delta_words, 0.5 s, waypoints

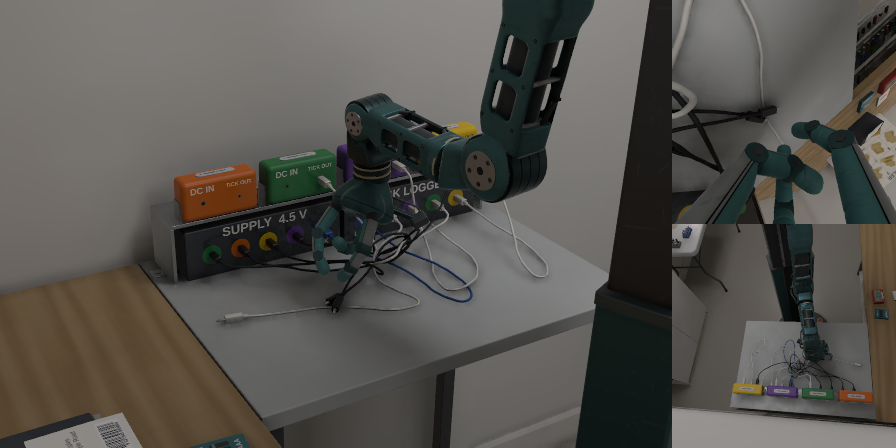R 7 676 1269, -36 80 -48, -48 -60 -64, 29, tips 0 29 106, 17 10 153, -17 10 152. Base. Camera 1563, 0 43 90, 100 0 0

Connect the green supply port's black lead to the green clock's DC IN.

R left 4 down 31 near 8 tipaway 6 ccw 30 tipright 3 close 1t500500500i500500500m500500500 B500500500
